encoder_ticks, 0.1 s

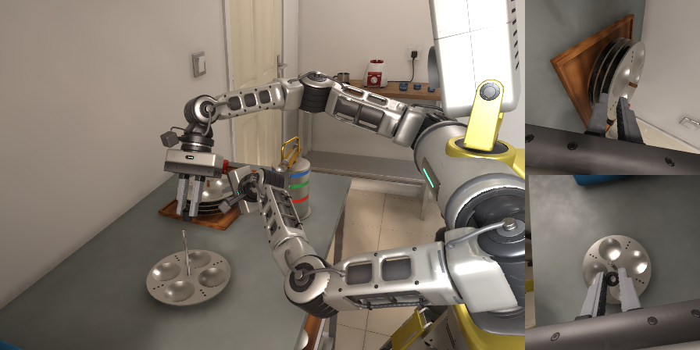R joints 107 18 -105 63 -51 66 -44, 570 -13 174, 8 50 -86, 99 -15 1, 18. L joints 59 -12 -66 69 22 -49 -59, 542 -244 87, 61 -62 -50, 35 -35 87, 14. Torso joints 384. Base. Camera 302 654 581, 15 -89 -43, -99 -15 -2
3262,2254,850,2764,1464,2794,1549,18,2721,1913,1296,2831,2303,1491,1380,14,384,0,0,2048

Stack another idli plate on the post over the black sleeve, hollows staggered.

3256,2225,853,2741,1463,2792,1556,0,2725,1886,1293,2764,2307,1530,1367,14,384,0,0,2048
